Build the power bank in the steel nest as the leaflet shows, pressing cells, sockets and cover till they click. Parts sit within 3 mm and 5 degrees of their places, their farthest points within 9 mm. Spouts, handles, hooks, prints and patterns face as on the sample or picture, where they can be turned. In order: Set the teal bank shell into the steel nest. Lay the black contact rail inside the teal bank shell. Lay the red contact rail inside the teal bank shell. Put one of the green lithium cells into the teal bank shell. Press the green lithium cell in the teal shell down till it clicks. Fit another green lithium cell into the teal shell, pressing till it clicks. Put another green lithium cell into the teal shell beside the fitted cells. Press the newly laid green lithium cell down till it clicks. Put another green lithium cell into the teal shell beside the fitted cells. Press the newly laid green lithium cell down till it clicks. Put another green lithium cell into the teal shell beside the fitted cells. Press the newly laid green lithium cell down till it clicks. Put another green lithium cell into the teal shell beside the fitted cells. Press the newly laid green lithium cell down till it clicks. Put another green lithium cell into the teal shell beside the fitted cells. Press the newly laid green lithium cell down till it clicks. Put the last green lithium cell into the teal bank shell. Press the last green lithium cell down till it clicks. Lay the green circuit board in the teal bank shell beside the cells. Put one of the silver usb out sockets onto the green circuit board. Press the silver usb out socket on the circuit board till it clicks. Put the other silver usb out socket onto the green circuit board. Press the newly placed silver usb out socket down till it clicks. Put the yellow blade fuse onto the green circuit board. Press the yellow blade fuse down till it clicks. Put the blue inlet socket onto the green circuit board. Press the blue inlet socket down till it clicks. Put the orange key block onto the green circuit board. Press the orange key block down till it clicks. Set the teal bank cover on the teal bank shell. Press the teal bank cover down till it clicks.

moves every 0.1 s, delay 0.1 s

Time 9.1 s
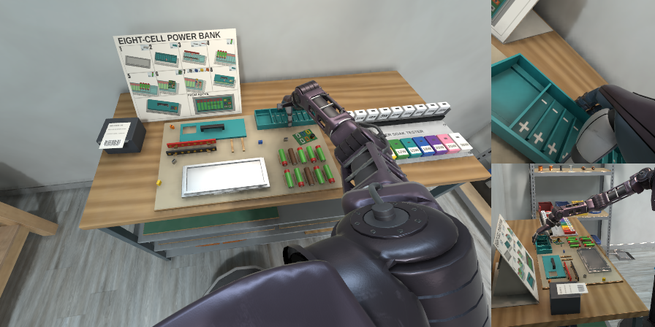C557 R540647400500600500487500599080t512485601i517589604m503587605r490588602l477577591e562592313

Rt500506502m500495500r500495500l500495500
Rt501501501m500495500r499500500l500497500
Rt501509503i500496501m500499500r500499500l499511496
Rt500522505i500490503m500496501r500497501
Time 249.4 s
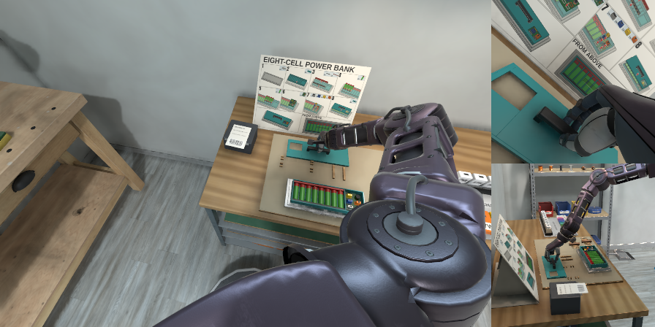C557 R575670376500600500522500598009t512527605i520549606m505550605r492533552l483533547e579574311

R499494499
R500485499r500500498l500500498
R500471499500497499500
R501458497500492500500
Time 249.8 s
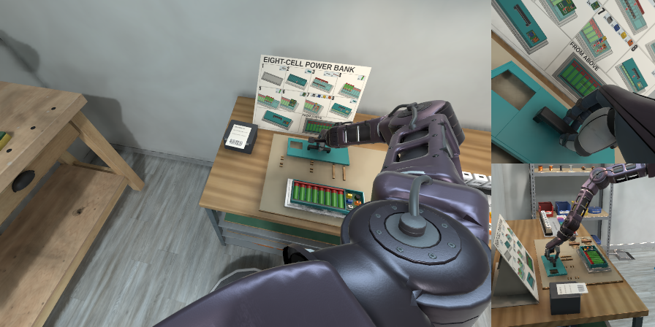C557 R575666376500600500521500598009t512528605i520549606m505550605r492533550l482533545e580572311

R502457495500485500500r500501499l500501499
R503468493499478501500e521482484
R502480493499474500500
R501488494499477500500
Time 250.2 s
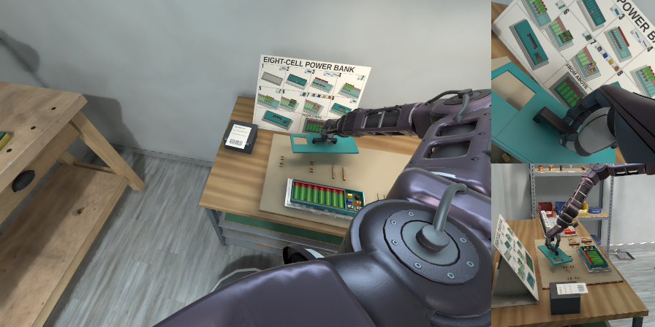C557 R576652375500600499499501600009t512528605i520549606m505550605r492534549l482534544e589562306

R501493497500484500500r500501499l500501499
R501498498500489500500
R500499497500490500500
R500499495499489500500
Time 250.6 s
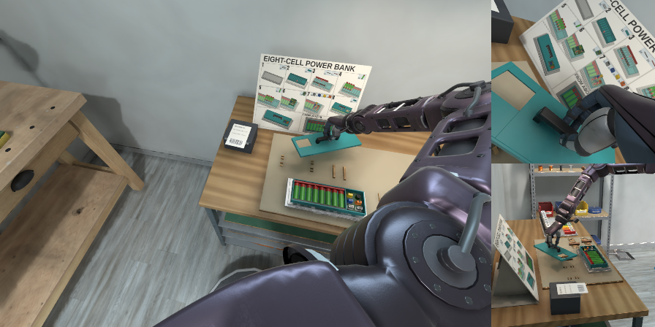C557 R577648374501600499478501598009t512528605i520549606m505550605r492535548l482535543e590556305

R500497496500489500500r499501499
R499497495500489500500
R500498495500485500500
R501498493499477500500
